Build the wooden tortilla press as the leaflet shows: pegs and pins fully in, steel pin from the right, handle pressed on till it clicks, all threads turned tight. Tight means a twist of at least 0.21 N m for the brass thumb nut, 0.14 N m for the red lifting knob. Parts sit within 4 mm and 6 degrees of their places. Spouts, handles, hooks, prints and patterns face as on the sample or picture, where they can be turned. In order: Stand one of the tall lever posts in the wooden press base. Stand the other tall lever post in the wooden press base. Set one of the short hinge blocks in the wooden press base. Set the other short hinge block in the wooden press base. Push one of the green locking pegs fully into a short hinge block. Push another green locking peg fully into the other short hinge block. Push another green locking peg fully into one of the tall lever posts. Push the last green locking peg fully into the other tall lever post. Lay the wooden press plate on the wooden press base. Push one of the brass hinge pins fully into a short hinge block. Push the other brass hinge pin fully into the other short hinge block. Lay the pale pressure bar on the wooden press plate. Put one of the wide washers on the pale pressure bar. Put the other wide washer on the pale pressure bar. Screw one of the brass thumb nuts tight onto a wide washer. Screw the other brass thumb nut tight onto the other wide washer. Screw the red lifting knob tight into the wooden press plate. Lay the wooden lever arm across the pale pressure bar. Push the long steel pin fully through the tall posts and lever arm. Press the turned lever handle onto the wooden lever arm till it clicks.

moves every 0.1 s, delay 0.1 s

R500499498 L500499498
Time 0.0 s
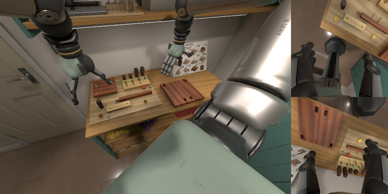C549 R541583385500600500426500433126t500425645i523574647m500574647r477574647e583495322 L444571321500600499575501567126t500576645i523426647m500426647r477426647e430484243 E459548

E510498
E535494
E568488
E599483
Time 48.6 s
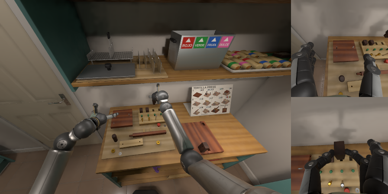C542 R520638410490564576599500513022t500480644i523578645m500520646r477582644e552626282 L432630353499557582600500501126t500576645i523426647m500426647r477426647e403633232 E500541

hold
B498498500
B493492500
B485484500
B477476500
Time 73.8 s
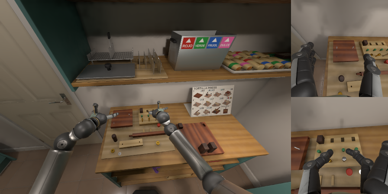C542 R520658384489564576599502513033t500474645i523602629m500525647r477603629e573635264 L432630353499557582600500501126t500576645i523426647m500426647r477426647e403633232 E500541

R497500499
hold
hold
hold
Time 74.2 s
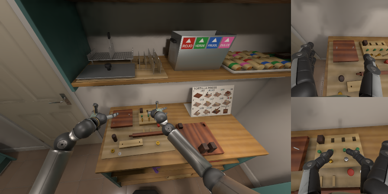C542 R518659385491564576599500512033t500474645i523602629m500525647r477603629e574634267 L432630353499557582600500501126t500576645i523426647m500426647r477426647e403633232 E500541

R492500503t500498500m500502500
R482500508t500497500m500503500
R468500515
R457502520e468487531
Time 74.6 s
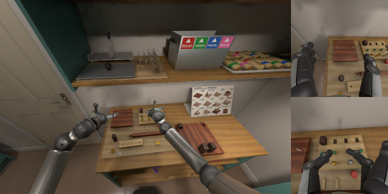C542 R512659387491564576599500512037t500472645i523602629m500527647r477603629e571633269 L432630353499557582600500501126t500576645i523426647m500426647r477426647e403633232 E500541

R452505522e463484532
R457508521e461484527
R469510514500500500500e469488518
R483509507
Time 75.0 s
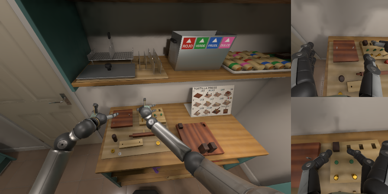C542 R493662396491564576599500512039t500471645i523602629m500528647r477603629e557627281 L432630353499557582600500501126t500576645i523426647m500426647r477426647e403633231 E500541

R494506501
R499501499500500500500
hold
hold
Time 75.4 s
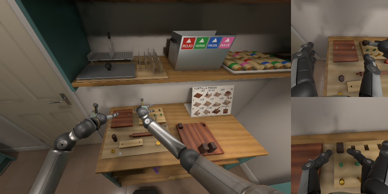C542 R490665398491565576599500512039t500471645i523602629m500528647r477603629e551625283 L432630353499557582600500501126t500576645i523426647m500426647r477426647e403633232 E500541

R501505501
R501511504
R500520508
R499527511
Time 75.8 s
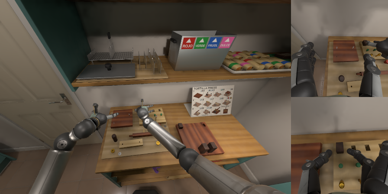C542 R490668400491565576599500512039t500471645i523602629m500528647r477603629e550625284 L432630353499557582600500501126t500576645i523426647m500426647r477426647e403633232 E500541

R500527511
R500521510t500502500m500498500
R501515506500500501500t500505500m500495500
R501508503t500505500m500491500
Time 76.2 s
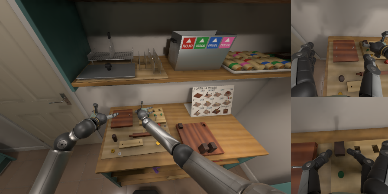C542 R489679404491565576599500512037t500472645i523602629m500527647r477603629e544621286 L432630353499557582600500501126t500576645i523426647m500426647r477426647e403633231 E500541

R501503501t500505500m500495500
Rt500505500m500495500
Rt500505500m500499500
Rt500506498m500490497r500499501
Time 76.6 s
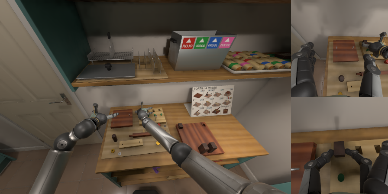C542 R489681405491565576599500512027t500477645i523602629m500521647r477603629e542620288 L432630353499557582600500501126t500576645i523426647m500426647r477426647e403633232 E500541

Rt500518493i500495504m500471487r500496503
Rt500528486i500494505m500457474r500494505
Rt500531483i500494505m500454470r500494505
Rt500531483i500494505m500454470r500494505
Rt500531484i500494505r500494505
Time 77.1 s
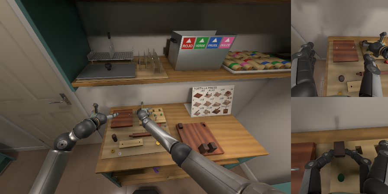C542 R489681405491565576599500512022t500479644i523597634m500520646r477598633e542620288 L432630353499557582600500501126t500576645i523426647m500426647r477426647e403633231 E500541

Ri500493505r500493505
Rt500530485i500493504r500493504
Ri500496503r500493504
Ri500495503r500493504
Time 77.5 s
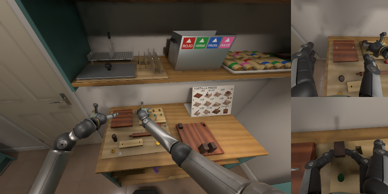C542 R489681405491565576599500512022t500480644i523589640m500520646r477590639e542620288 L432630353499557582600500501126t500576645i523426647m500426647r477426647e403633231 E500541

R502498498i500495503r500493504
Ri500498501r500493504
Ri500498501r500494503
hold
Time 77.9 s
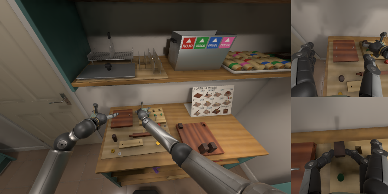C542 R489681405491565576599500512022t500480644i523584642m500520646r477582643e542620287 L432630353499557582600500501126t500576645i523426647m500426647r477426647e403633231 E500541

hold
R501494499
R501489498i500498501
R501481498e508501502
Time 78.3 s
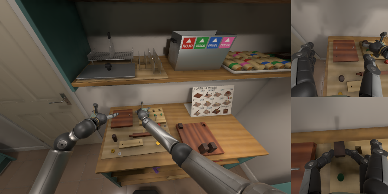C542 R490680405491565576599500512022t500480644i523584643m500520646r477578645e542620287 L432630353499557582600500501126t500576645i523426647m500426647r477426647e403633231 E500541

R502474498
R502466499
R503463498
R510459497
